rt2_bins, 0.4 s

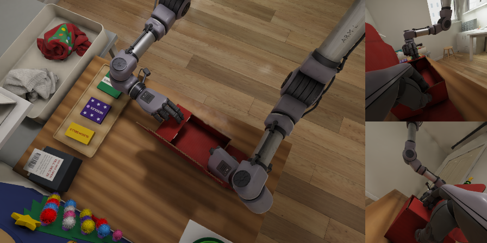R 424 -106 78, 7 67 -74, 7 74 67, 55, tips 14 11 124, 24 81 126, 5 81 125, -11 40 66, -27 38 59. L 442 99 48, -38 -15 -91, 6 98 -19, 0, tips 15 -41 123, 21 -53 125, 5 -53 124, -12 -43 56, -28 -40 50. Base. Camera 656 105 890, -27 -20 -94, -53 85 -3

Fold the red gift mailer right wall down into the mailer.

0 128 129 128 128 128 128 145 128 133 128 128 125 128 128 125 127 128 128 126 128 128 127 128 128 128 128 128 128 255 128 128 128 128 128 128 128 128 128 128 128 128 128 128 128 128 128 128
